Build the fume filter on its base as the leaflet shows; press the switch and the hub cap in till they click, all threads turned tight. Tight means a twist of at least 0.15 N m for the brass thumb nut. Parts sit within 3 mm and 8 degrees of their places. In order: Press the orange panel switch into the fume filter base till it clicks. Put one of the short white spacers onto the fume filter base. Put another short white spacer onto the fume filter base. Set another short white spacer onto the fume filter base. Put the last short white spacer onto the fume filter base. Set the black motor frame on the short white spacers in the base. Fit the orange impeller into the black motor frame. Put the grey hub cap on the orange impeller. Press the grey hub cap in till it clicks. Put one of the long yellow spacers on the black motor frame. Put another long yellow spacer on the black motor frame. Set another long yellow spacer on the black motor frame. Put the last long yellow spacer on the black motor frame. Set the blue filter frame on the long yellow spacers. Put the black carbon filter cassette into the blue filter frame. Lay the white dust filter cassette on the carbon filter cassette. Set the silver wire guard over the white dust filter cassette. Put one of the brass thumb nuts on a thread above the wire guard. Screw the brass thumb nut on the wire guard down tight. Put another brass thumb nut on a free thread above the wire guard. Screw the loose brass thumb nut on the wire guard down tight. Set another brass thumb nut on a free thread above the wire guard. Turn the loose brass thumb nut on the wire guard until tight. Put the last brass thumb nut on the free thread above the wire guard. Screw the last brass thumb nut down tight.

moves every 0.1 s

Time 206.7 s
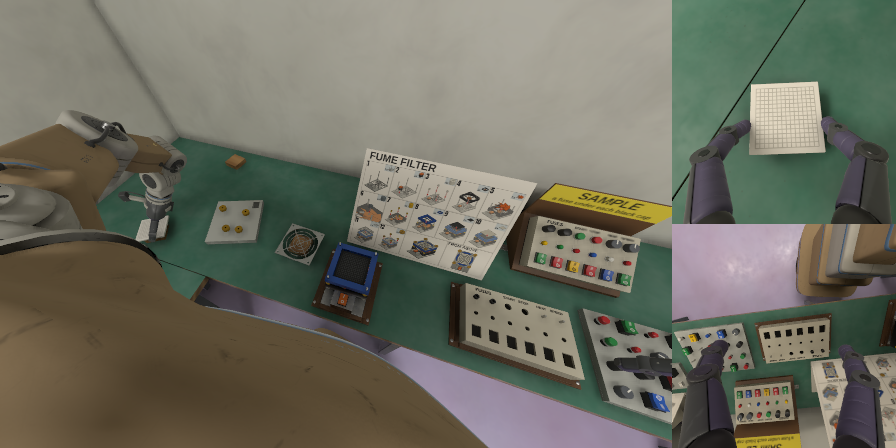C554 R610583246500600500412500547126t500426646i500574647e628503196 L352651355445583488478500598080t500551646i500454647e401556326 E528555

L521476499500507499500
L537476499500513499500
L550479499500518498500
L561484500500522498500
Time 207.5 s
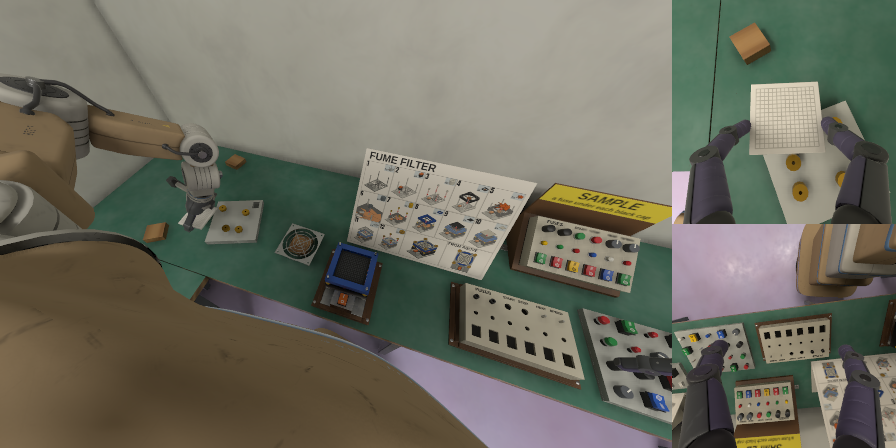C554 R610583246500600500412500547126t500426646i500574647e627503196 L397639357452586518533499594080t500551646i500454647e395542326 E528555

L569492496499524498500e530499520
L571492493498526497500e538494522
L570491490498526497500e546487523
L568491486498526498500e550487522
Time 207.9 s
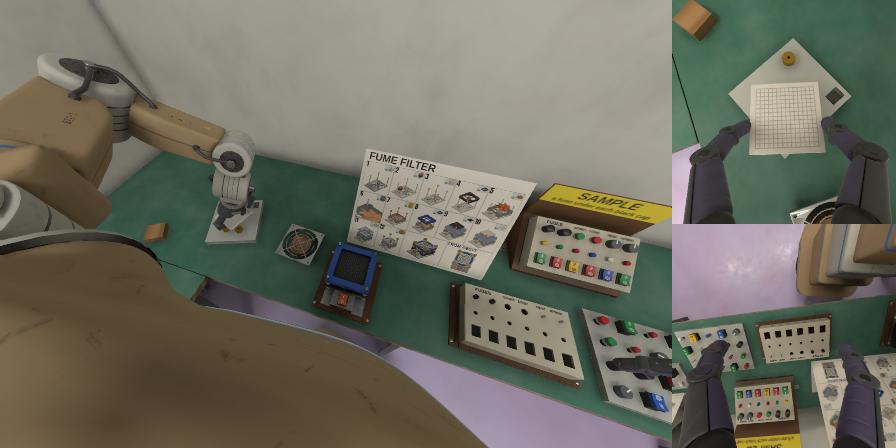C554 R610583246500600500412500547126t500426646i500574647e627503196 L426636354464588532565499576080t500551646i500454647e410540334 E528555

L567491483498526498500e556485519
L565491479497525498500e558486513
L564491476497525498500e560487508
L565491472497526498500e563488504
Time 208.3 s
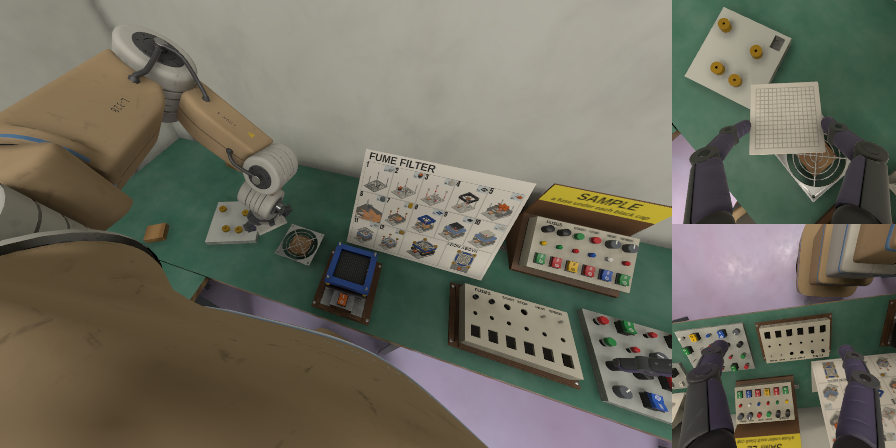C554 R609583245500600500412500547126t500426646i500574647e627503196 L453632346479590539588500547080t500551646i500454647e434534340 E528555

L562492470497526499500e565487497
L562490467497525499500e565487491
L559492465497525499500e560486485
L558491464497525499500e554488481
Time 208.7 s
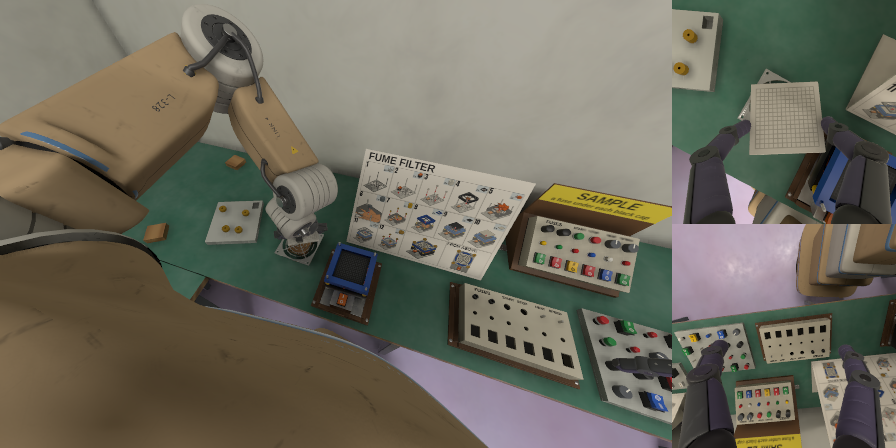C554 R609584246500600500412500547126t500426646i500574647e627504196 L476630334493591541598500518080t500551646i500454647e460530337 E528555

L558492464497525499500e546491480
L554493465497523499500
L548495469498521499500
L540498474498518499500
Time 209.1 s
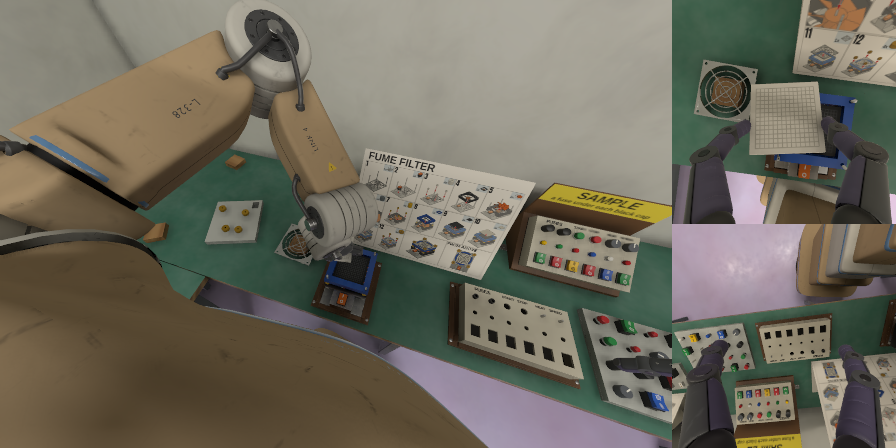C554 R609583246500600500412500547126t500426646i500574647e627503196 L501627319508592537598500481080t500551646i500454647e477527328 E528555

L533501479498515499500
L521505486499510500500
L513508491499506500500
L505509495
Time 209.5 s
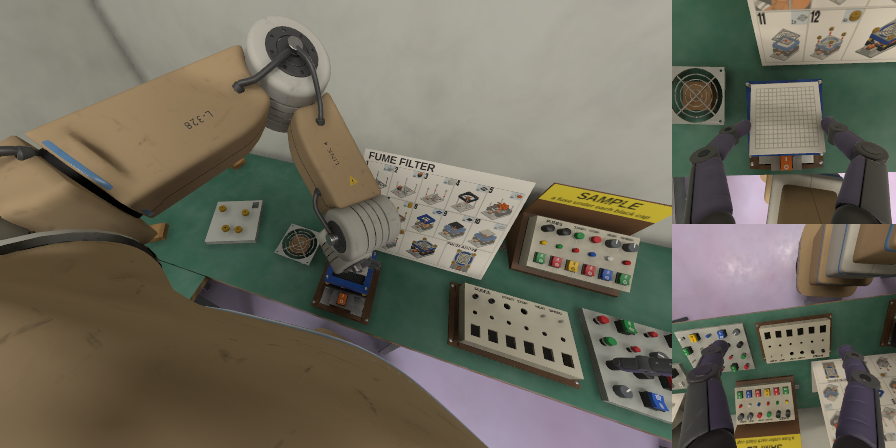C554 R609583246500600500412500547126t500426646i500574647e627503196 L510630314512593534595500469080t500551646i500454647e483529324 E528555

L501507498500501499500
L499503499
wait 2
L498499500
hold
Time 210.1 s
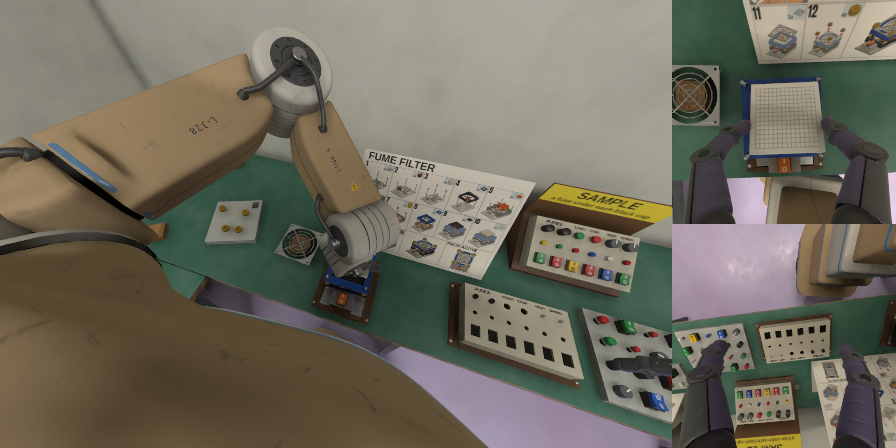C554 R609583246500600500412500547126t500426646i500574647e627503196 L510632313512593535595499468080t500551646i500454647e484531324 E528555

hold
L498499500
L497500500
L497500500
L497499500
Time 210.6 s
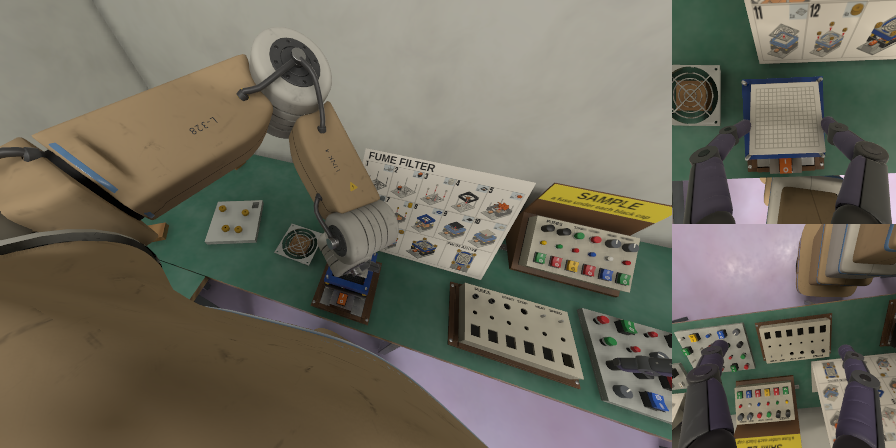C554 R609583246500600500412500547126t500426646i500574647e627503196 L510632314512593535595499468080t500551646i500454647e483532324 E528555

hold
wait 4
L498500499
L498502498
L497503497501500500500
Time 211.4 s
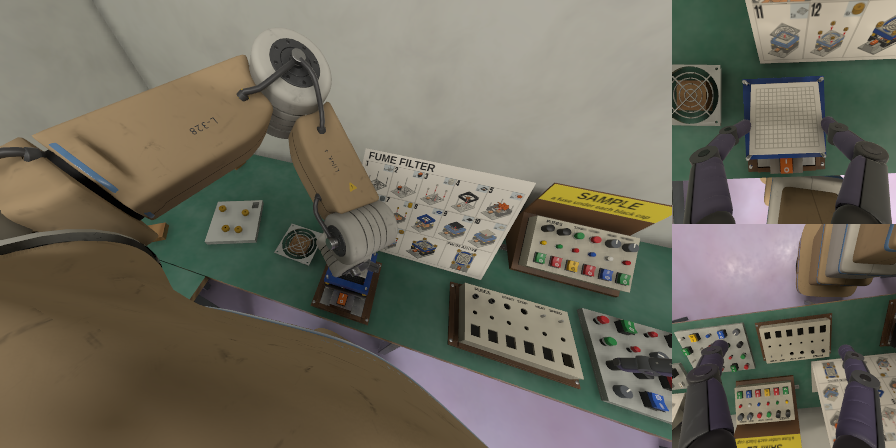C554 R609583246500600500412500547126t500426646i500574647e627503196 L509632313512593535595499468080t500551646i500454647e483532324 E528555

L497504497
L497504497
L498505498
L498505499
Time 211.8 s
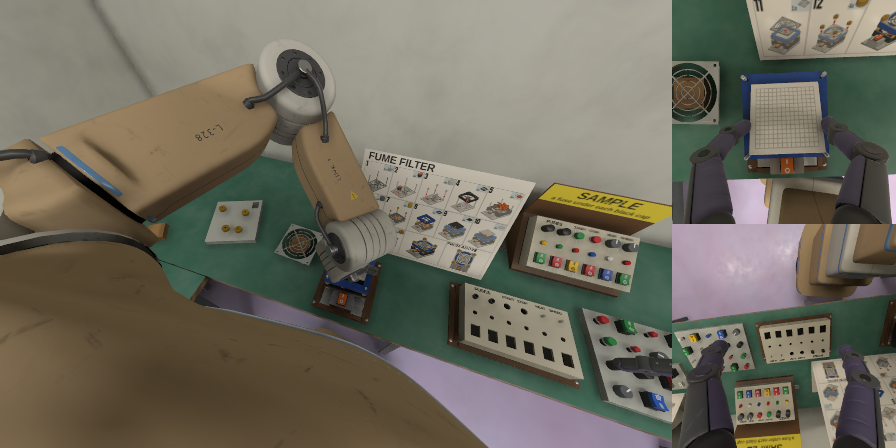C554 R609583246500600500412500547126t500426646i500574647e627503196 L509635313512593535595500468080t500551646i500454647e484534324 E528555

L498504500
L498503500
L499503500
L499502500
